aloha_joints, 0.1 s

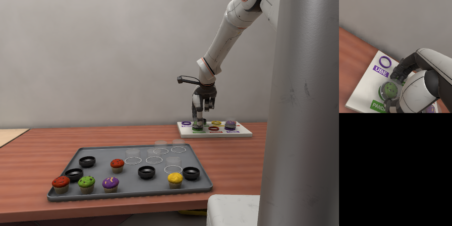R joints -10 45 76 -25 25 19, 843 139 867, 3 -1 -100, 100 0 3, 53, tips 21 29 176, 34 104 178, 9 102 178, -14 59 84, -31 57 76. Torso joints 491. Base. Camera -215 249 1143, 97 2 -22, 3 -100 0
[-0.182, 0.790, 1.320, -0.430, 0.442, 0.325, 0.39, 0.021, 0.029, 0.176, 0.034, 0.104, 0.178, 0.009, 0.102, 0.178, -0.014, 0.059, 0.084, -0.031, 0.057, 0.076, 0.491, 0.000, 0.000, 0.000]

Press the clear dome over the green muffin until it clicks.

[-0.183, 0.770, 1.315, -0.420, 0.470, 0.299, 0.39, 0.021, 0.029, 0.176, 0.034, 0.104, 0.178, 0.009, 0.103, 0.178, -0.014, 0.058, 0.091, -0.030, 0.055, 0.083, 0.491, 0.000, 0.000, 0.000]
